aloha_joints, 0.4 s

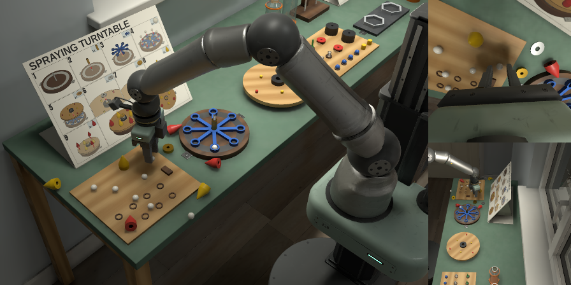R joints 46 36 -20 96 15 50 -9, 306 -473 37, 0 0 -100, -89 -46 0, 31. Torso joints 356. Camera 882 282 978, -53 -49 -69, -68 73 1
[0.806, 0.630, -0.347, 1.683, 0.263, 0.876, -0.164, 0.28, 0.356]

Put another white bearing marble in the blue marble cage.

[0.810, 0.647, -0.341, 1.691, 0.270, 0.851, -0.170, 0.28, 0.356]
